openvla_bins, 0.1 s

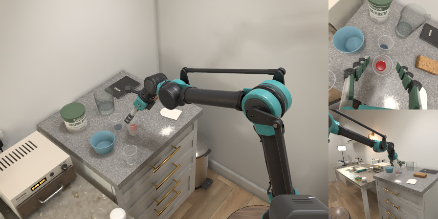R -147 26 1477, -45 50 74, 42 -61 67, 80. Camera 1093, -4 -75 -66

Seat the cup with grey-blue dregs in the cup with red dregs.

115 125 132 128 125 126 176
